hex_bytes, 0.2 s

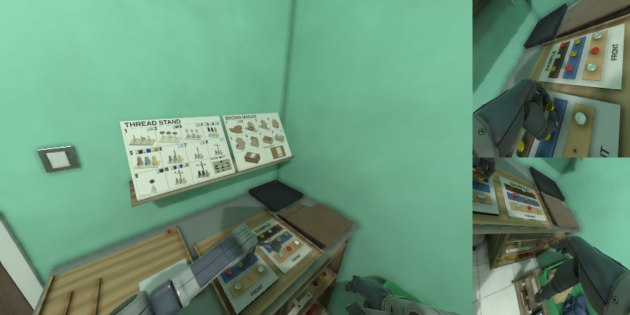R 328 529 255, 3 100 5, 21 -6 98, 96, tips 15 -12 123, 21 106 124, 4 106 125, -13 107 122, -28 104 102. L 56 596 472, 0 100 0, -19 0 -98, 6, tips 17 -32 106, 18 -61 108, 7 -45 63, -11 -42 56, -22 -42 50. Base. Camera 635, 0 34 94, 100 0 0

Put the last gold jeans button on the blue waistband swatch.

80080080080080080000080080080080080080080080080080080080080080080080880486C800800800FFF800800800800800800800800800800800800800800800800800800
